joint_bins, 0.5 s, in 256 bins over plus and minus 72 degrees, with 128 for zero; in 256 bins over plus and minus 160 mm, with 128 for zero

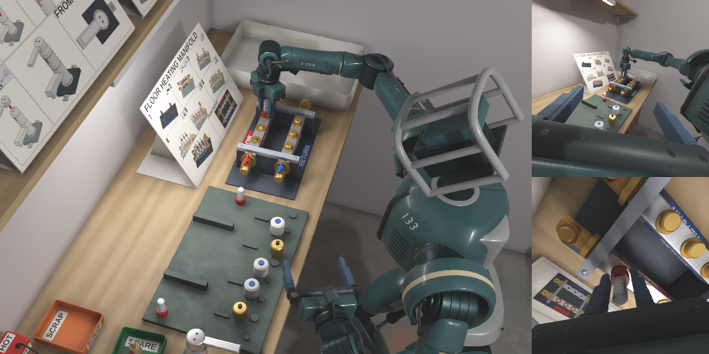R joints 76 75 -70 76 -95 95 140, 445 -544 906, 0 0 -100, -65 76 0, 31. L joints 12 38 21 137 -64 72 -32, 322 160 1113, 23 -97 -7, -97 -22 -12, 110. Torso joints 334. Base. Camera 431 953 2241, 0 -68 -74, -100 -5 4

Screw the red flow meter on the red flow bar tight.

126 128 130 128 128 128 22 81 128 128 128 128 128 128 128 255 128 128 128 128
